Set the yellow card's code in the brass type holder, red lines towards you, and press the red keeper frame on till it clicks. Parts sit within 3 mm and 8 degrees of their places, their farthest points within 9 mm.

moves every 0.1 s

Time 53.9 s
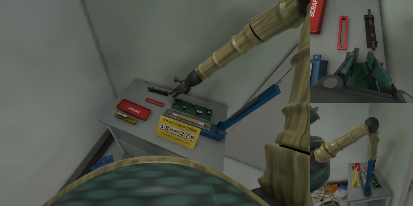C549 R536660410461587532564501577024e598508340 E498549

R518507508500502499500
R508505504
hold
hold
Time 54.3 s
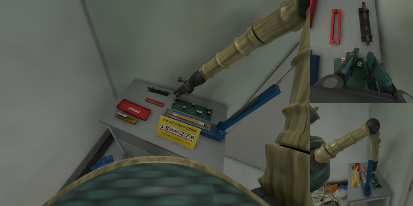C549 R541663412462587532565500576024e600510340 E498549

hold
hold
hold
R499499500
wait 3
R500506501
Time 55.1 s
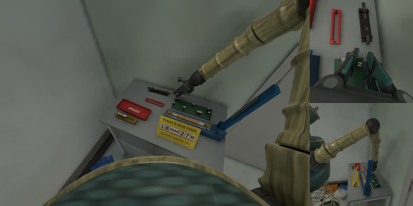C549 R541662412463587532566500576024e599510340 E498549

R501512502501501500500
R502516501
R502516500
R500514500
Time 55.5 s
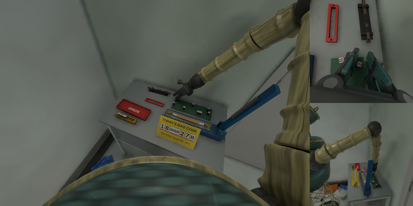C549 R541668413463587533566500575024e602516342 E498549

R499512500
R500508500
R500505500
hold
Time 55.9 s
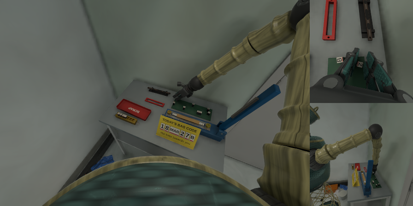C549 R542673413463587533566500575024e604520344 E498549

hold
R499499500500500500486
hold
hold
